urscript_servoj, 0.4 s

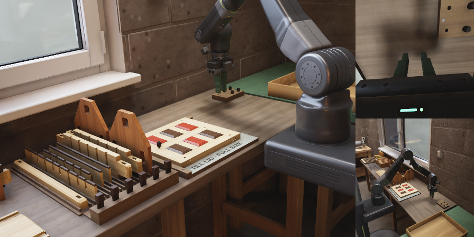R joints 15 53 75 0 52 -15, 591 -210 876, 0 0 -100, 0 -100 0, 25. Torso joints 484. Base. Camera -434 1043 1359, 67 -66 -35, -71 -70 -6
servoj([0.2622, 0.9276, 1.3083, 0.0018, 0.9082, -0.2590])
rq_move(196)
set_torso([0.484])
set_base([0.000, 0.000, 0.0000])

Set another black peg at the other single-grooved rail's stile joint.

servoj([0.3909, 1.0399, 1.0635, -0.0023, 1.0380, -0.3849])
